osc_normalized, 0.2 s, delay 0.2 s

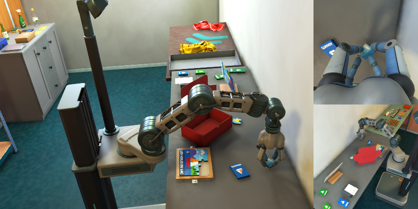R 663 -190 62, 1 0 -100, 52 -85 1, 24, tips 0 -21 158, 32 0 157, 0 22 157, -32 0 156. Base. Camera 222 -1209 1022, -1 86 -52, 99 -5 -11

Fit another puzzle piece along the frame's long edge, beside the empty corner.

[-0.329, 0.083, 0.019, 0.001, -0.002, 0.278, 0.88, 0.000, 0.000, 0.000, 0.000, 0.000, 0.000, 0.000, -0.007, -0.002, 0.000, 0.000, 0.000, 0.000, 0.000, 0.000]
